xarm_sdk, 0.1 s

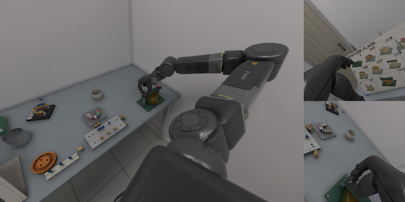R 332 -494 875, 0 1 -100, 100 8 0, 3, tips 13 36 124, 22 47 122, 5 60 126, -10 41 58, -21 41 52. L 396 363 1065, 34 0 -94, -94 0 -34, 96, tips 15 12 123, 21 -106 124, 4 -106 125, -13 -107 122, -28 -104 102. Base. Head -60 43. Camera 80 -71 1318, 30 -63 -71, -86 -50 9
right.set_servo_cartesian([332.4, -493.8, 874.8, -179.8, -0.4, 94.4])
right.set_gripper_position(27)
right.move_thumb(13.4, 35.5, 123.5)
right.move_index(21.8, 47.0, 121.5)
right.move_middle(5.2, 60.3, 126.1)
right.move_ring(-9.7, 40.6, 57.7)
right.move_little(-21.4, 40.7, 52.2)
left.set_servo_cartesian([395.8, 362.8, 1065.2, -159.9, 0.0, -89.8])
left.set_gripper_position(850)
left.move_thumb(15.0, 12.0, 123.1)
left.move_index(21.1, -105.6, 124.2)
left.move_middle(4.0, -106.2, 125.3)
left.move_ring(-12.6, -106.9, 121.5)
left.move_little(-28.1, -104.4, 102.2)
base.move(0.0, 0.0, 0.0)
head.move(-59.8, 42.9)

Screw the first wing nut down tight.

right.set_servo_cartesian([334.3, -494.6, 873.6, -179.5, -0.1, 78.3])
right.set_gripper_position(0)
right.move_thumb(19.4, 52.5, 117.6)
right.move_index(22.8, 53.6, 124.5)
right.move_middle(5.4, 43.9, 118.1)
right.move_ring(-9.7, 41.4, 56.6)
right.move_little(-21.3, 41.1, 51.1)
left.set_servo_cartesian([396.0, 362.5, 1065.1, -159.9, 0.0, -89.8])
base.move(0.2, -0.1, 0.0)
